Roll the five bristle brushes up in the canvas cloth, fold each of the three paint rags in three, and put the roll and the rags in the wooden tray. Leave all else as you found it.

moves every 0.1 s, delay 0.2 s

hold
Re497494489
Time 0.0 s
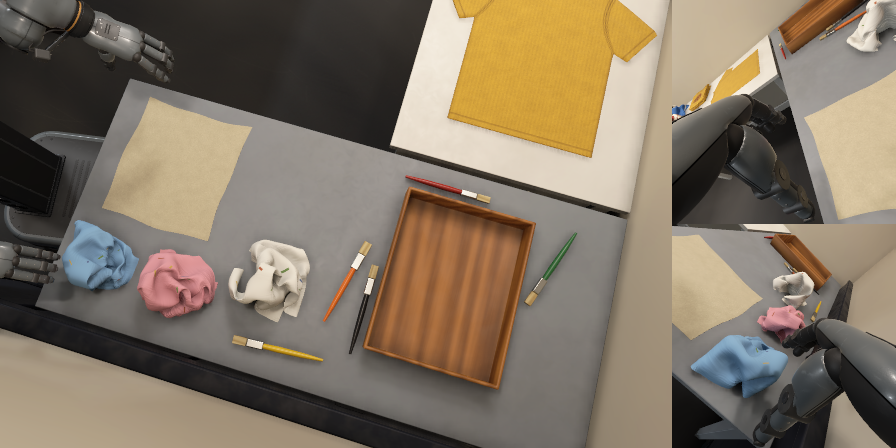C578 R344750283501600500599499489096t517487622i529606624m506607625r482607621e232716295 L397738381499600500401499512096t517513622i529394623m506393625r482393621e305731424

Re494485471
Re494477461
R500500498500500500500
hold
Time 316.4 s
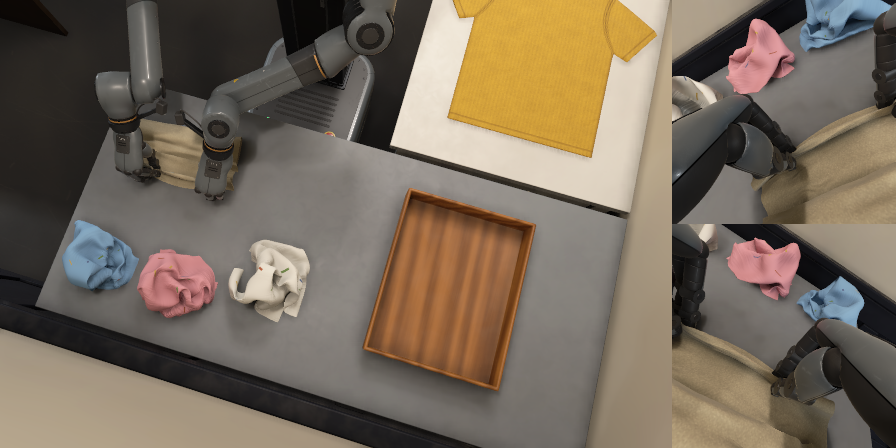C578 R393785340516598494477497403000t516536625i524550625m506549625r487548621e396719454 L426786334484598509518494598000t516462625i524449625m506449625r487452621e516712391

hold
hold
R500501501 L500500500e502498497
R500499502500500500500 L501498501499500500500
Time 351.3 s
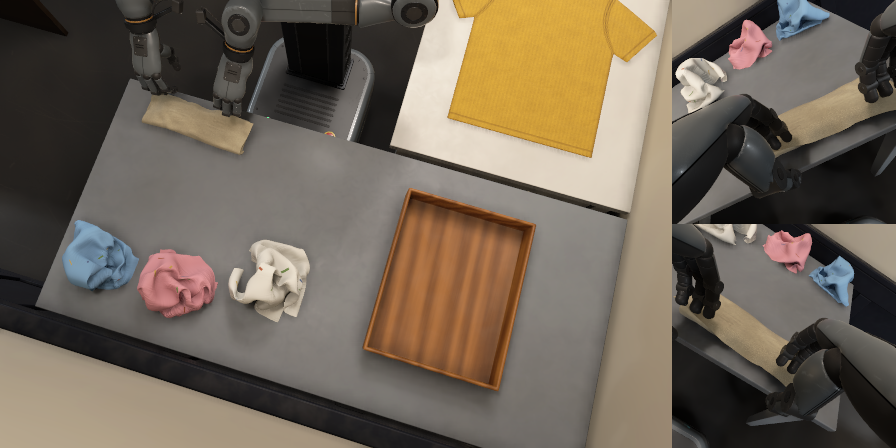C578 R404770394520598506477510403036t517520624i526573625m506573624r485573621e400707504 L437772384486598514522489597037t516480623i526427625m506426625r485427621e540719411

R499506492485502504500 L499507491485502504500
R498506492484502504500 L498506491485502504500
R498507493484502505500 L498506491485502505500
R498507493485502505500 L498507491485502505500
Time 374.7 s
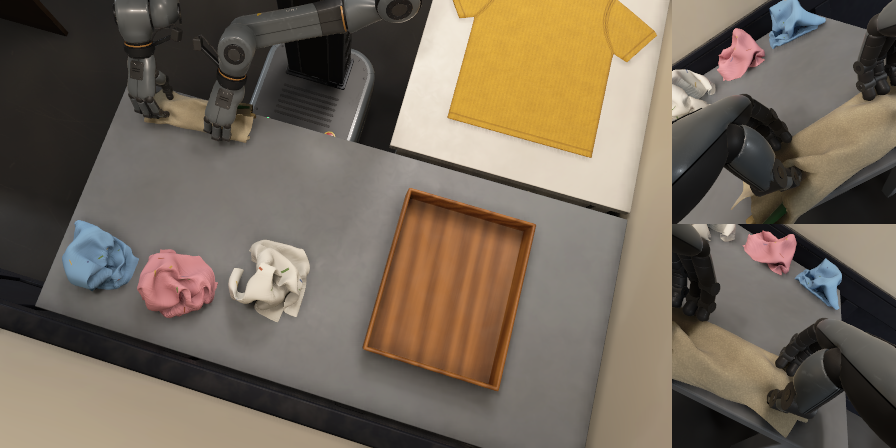C578 R397782382515598492472497404029t517524624i526570625m506569625r485570621e401713496 L430783373484598507528497596034t517479624i526428624m506428625r485428621e531721415

R499500497t500505500i499494500m500494500r500495500 L500501497498500501500t500496500i500504500m500505500r500505500
R499500498t500506499i499493499m500493499r500495500 L500500497t500495500i500504500m500505500r500505500
R499500498t500507499i499493499m500493499r500495500 L499500497498500500500t500495500i500504500m500505500r500505500
R499501498t500505499i499493499m500493499r500495500 L499500497498500501500t500495500i500504500m500505500r500505500
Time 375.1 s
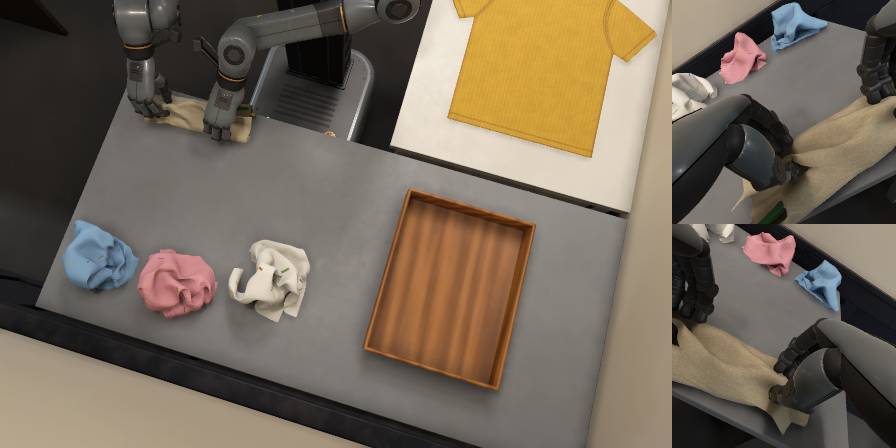C578 R397782381515598491472496404015t517530624i525561625m506561626r486562621e401713495 L429783371483598504528501596019t517471624i525435624m506436625r486435621e531721415

R499502497499500500500t500502500m500494500r500495500 L499500497498500501500t500495500i500504500m500505500r500506500
R499502497i499493499m500494499r500495500 L499501497t500495500i500504500m500505500r501506500
R500502497i500498499m500494499r500495500 L499501497499500500500t500494500i500505500m500506500r501506500
R500500497t501508498i500498499m500498499r501493500 L499500497498500501500t500494500i500505500m500506500r501506500
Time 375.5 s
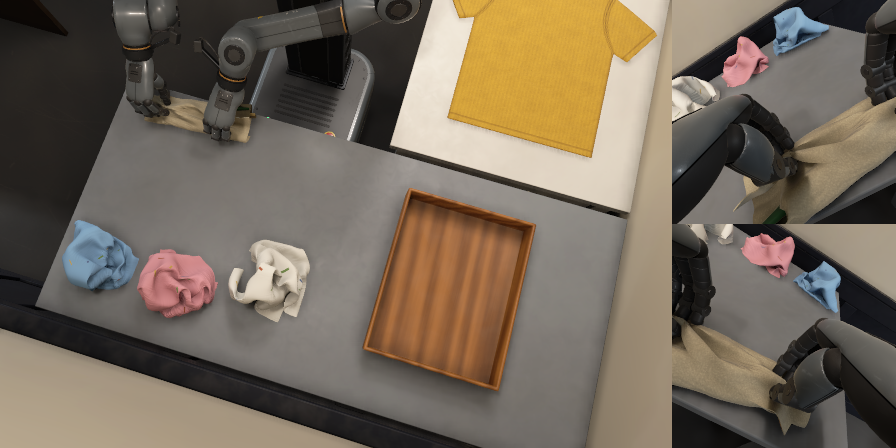C578 R396781380515598490472495404008t516530624i524556625m506554625r487556621e401713494 L429783370482598502528504596008t517466624i525439625m506442625r486442621e531721415

Rt502514496i500495498m500498498 Lt500493499i500505500m500506499r501506500
Rt502520494i499491497m500497498 Lt500492499i499506500m500506499r500505499
Rt502519494m500496498 Li499506500
Lt500497499i499507499m500503499
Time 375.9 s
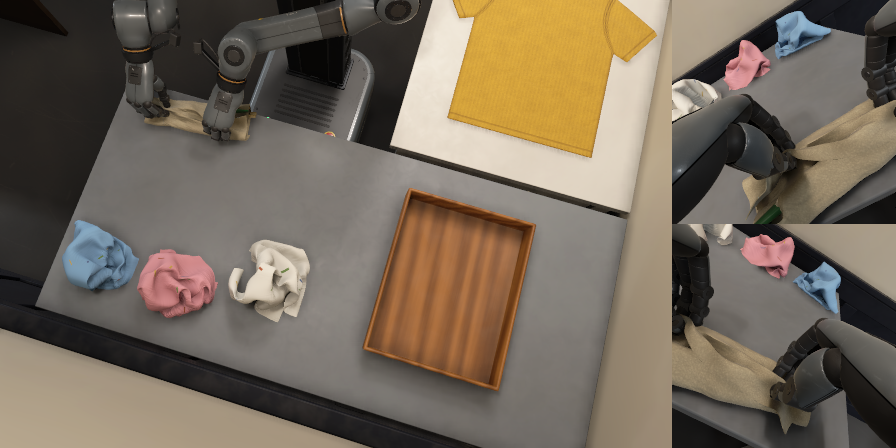C578 R396782379515598490472495404003t516533624i524554625m506551624r487549621e401714494 L429783369481598500528506596000t517461624i524444625m506447626r487449622e531721415

Ri499491497m500495498 L500501500t501491498m500505498r500501500
Lt501484495i499509497m500507497
Lt502478492i499511495m500508496
Ri499491496 Lt503477492i499512495
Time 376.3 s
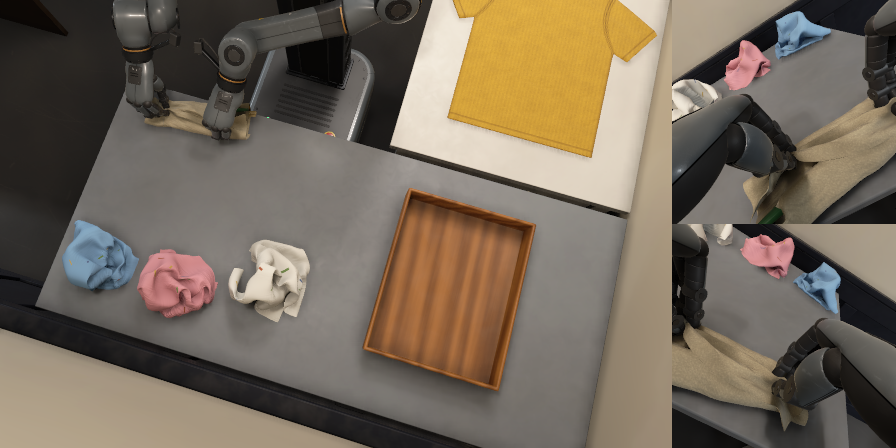C578 R396781379515598490472495404000t516536623i524553625m506551624r487548621e401714494 L429783369481598499528506596000t516462625i524447626m506448626r487452621e531721415

hold
Lm500509496
hold
hold
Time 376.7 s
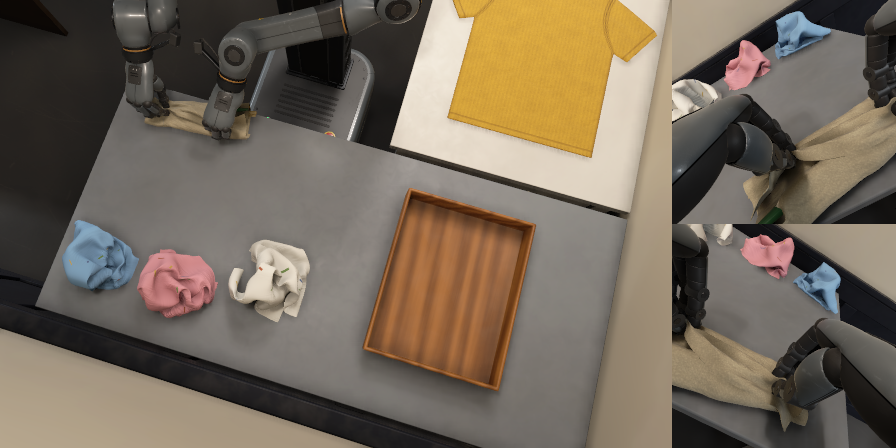C578 R396781379515598490472495404000t516536623i524552624m506550625r487548621e401714494 L429783369481598499528506596000t516460625i524446626m506448626r487453621e531721415

R499499499 L500499499
R499497498 L500497498501500499500
R499495498 L499495498
R499494498501500500500 L499493497
